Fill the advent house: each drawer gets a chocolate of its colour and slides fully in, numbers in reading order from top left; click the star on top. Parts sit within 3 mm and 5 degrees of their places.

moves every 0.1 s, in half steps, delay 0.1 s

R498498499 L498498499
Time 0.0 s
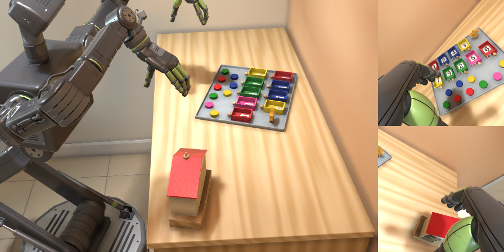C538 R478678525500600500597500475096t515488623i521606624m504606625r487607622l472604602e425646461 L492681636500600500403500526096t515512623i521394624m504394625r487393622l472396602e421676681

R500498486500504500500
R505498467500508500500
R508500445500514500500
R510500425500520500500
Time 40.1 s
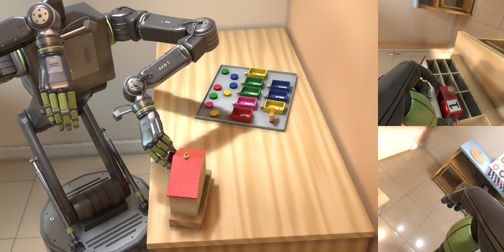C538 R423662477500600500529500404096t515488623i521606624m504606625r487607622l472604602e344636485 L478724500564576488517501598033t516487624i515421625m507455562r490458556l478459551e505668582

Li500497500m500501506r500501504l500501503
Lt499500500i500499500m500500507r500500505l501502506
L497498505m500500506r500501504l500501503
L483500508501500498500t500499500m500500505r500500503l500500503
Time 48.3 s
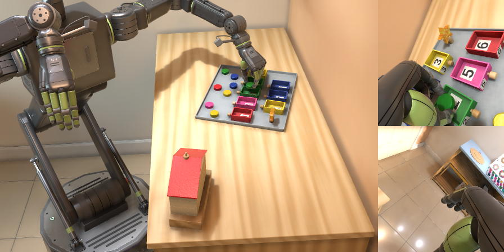C538 R423662477500600500529500404096t515488623i521606624m504606625r487607622l472604602e344636485 L548739618500600500437500578013t515474624i516435625m506455562r490458556l478458551e479678687

L501514496501504498500
L500528493501506498500t502486496r500499499
L500534493e510510492
L499530497500502500500t502490497i501510497e510510492
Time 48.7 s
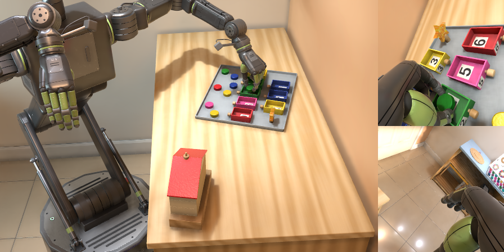C538 R423662477500600500529500404096t515488623i521606624m504606625r487607622l472604602e344637485 L548744617500600500440500580013t516473624i516435625m506455562r490457556l478458551e480678686

L498516499t500497499i500504499r500500501
Lt499501500i500499500
Lt499503500i500497500r500501500
Lt499504500i500496500
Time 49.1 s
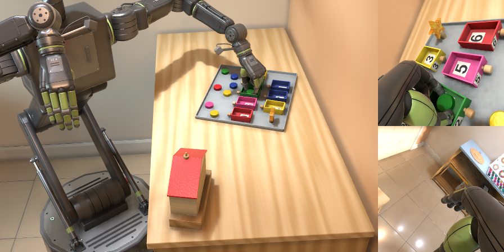C538 R423662477500600500529500404096t515488623i521606624m504606625r487607622l472604602e344637485 L548747617500600500440500580017t515476624i515433625m506455562r490458556l478458551e480679685

Lt500503500
Lt500501500m500501503r500501502l500501502
Li500499500m500501504l501502502
hold
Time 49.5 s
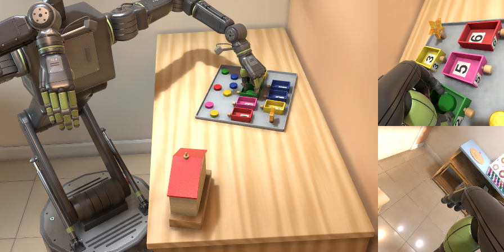C538 R423662477500600500529500404096t515488623i521606624m504606625r487607622l472604602e344637485 L548747617500600500440500580020t515478624i515430625m506456565r490459558l478460552e480679685

Lr500500502l500500501
hold
Ll500500501
hold
L498494499
L498476499
L496458502501502498500t500506500i500493500m500500503r500500502l501500502
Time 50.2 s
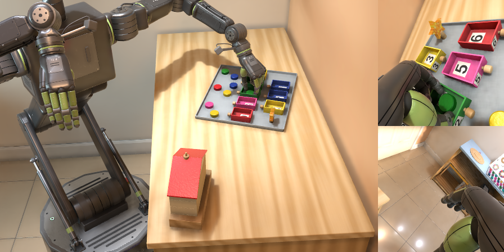C538 R423662477500600500529500404096t515488623i521606624m504606625r487607622l472604602e344637485 L548746617500600500440500580020t515478624i515430625m506456566r490459560l478460554e480679685

L489462502503518488500t500511500i500488500m500500505r500501503l501501504
L483478503505534475500m500500506r500502503
L481490504505544467500t500505500r500501503l500500503
L481496504505548465500m500500503l500500502
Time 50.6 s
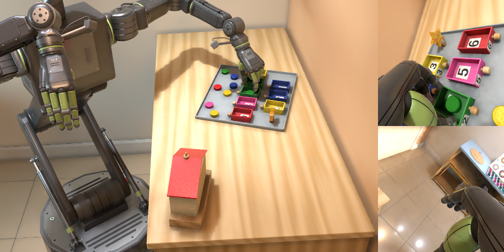C538 R423662477500600500529500404096t515488623i521606624m504606625r487607622l472604602e344637485 L547740618513599502455505589035t515488624i515419625m506456572r490460563l479461558e475679689

L482498505506550463500r500500502e465530515
L481500506506550463500r500500502
L478502507506550463500r500499501
L478502507506550463500
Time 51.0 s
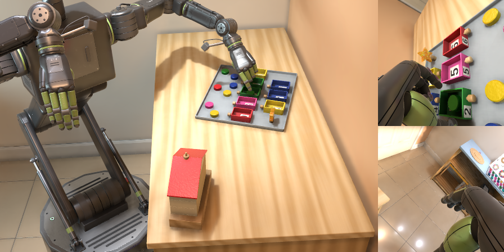C538 R423662477500600500529500404096t515488623i521606624m504606625r487607622l472604602e344637485 L544739619539592496492508599036t515489624i515418625m506456574r490460566l479461559e467686692

L481502506505548465500
L483502508505544467500
L488500507505534475500
L492500504502524482500
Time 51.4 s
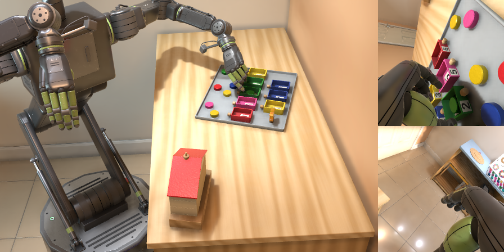C538 R423662477500600500529500404096t515488623i521606624m504606625r487607622l472604602e344637485 L541740620558580482527502596036t515489624i515418625m506456574r490460566l479461559e460693693

L496500499501512491500
hold
L498498499
hold
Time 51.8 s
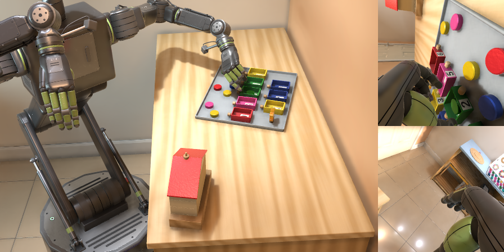C538 R423662477500600500529500404096t515488623i521606624m504606625r487607622l472604602e344637485 L540740620561576478534500594036t515489624i515418625m506456574r490460566l479461559e460694693

L500500500
L505512496500502500500
L509524494t500494500i500506500
L506528495501502503500t500497500i500503500
L502526497t500490499i500510499m500500498r500500499l500500499
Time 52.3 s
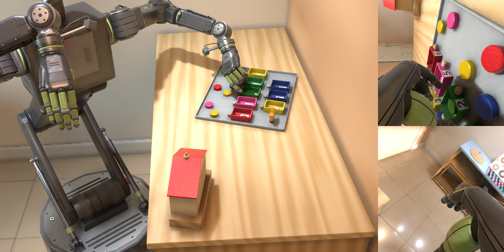C538 R423662477500600500529500404096t515488623i521606624m504606625r487607622l472604602e344637485 L541743620560577478535500594032t515486624i515421625m506456574r490460566l479461559e462696692

L498516499t500496500i500500501m499500500r500500501l500500501
Lt501495500i501505500r500501500l501500500
L498500499t502487499i502515498m500500498r500500498l500499498
Lt502479496i502524495m501500497r500500497l501500497
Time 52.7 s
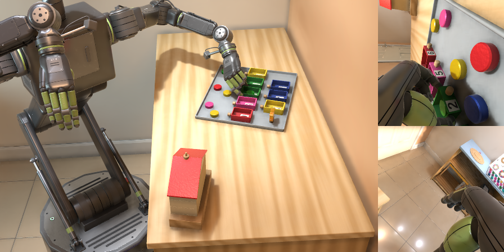C538 R423662477500600500529500404096t515488623i521606624m504606625r487607622l472604602e344637485 L541746620560577477535500594030t515484624i515422626m506456574r490460566l479461559e462696692

Lt502478496i502523495m501500497r500500497l501500497
Lt503476495i503524494m500500497r500500497l501499498
L498496499m500500497r500500497l500500498
L498478499m500500497r500500497l500500498
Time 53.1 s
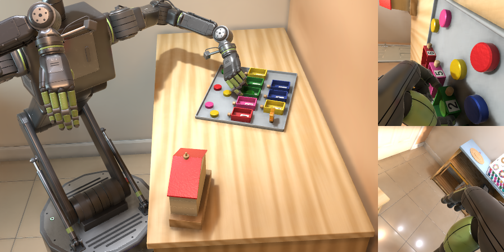C538 R423662477500600500529500404096t515488623i521606624m504606625r487607622l472604602e344637485 L541746620560577478535500594028t515483624i515424625m506456569r490460562l479460555e462696692

L496460495t502476495m500500497r500500497l500500498e498492503
L481448478e494490505
L464448456501498498500m500500497r500499498l500499498e495480507
L454462437501496498500
